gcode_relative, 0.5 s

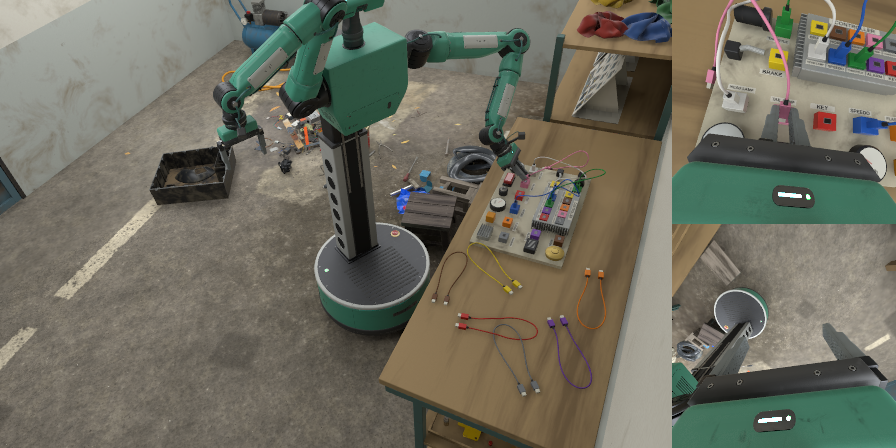R 260 -539 509, 0 0 -100, 0 -100 0, 110. L 481 448 69, 58 34 -74, 50 -87 0, 15. Base. Camera 1621 -906 1471, -66 31 -68, 52 85 -12

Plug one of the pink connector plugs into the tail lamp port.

T1 G91 G1 X0.6 Y0.3 Z0.0
T2 G91 G1 X1.1 Y-0.1 Z-5.6 A0.0 B0.0 C0.0 S7.9
